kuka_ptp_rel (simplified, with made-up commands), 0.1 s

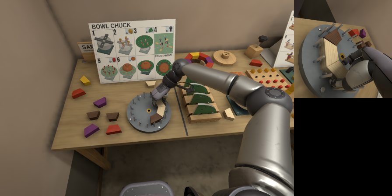R joints 88 45 77 84 -52 -68 -86, 478 -99 891, 2 -1 -100, -39 92 -1, 20, tips 14 15 105, 13 57 106, 6 38 53, -8 37 47. Torso joints 782. Base. Head -6 54. Camera 123 -9 1445, 58 -6 -81, -10 -100 0

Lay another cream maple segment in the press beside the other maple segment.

PTP_REL {A1 0.51, A2 0.27, A3 0.07, A4 0.31, A5 0.14, A6 -0.38, A7 0.27}
GRIP(23.9)
SET_thumb({thumb_x 0.1, thumb_y -2.9, thumb_z 0.1})
SET_index({index_x -0.1, index_y 1.7, index_z 0.1})
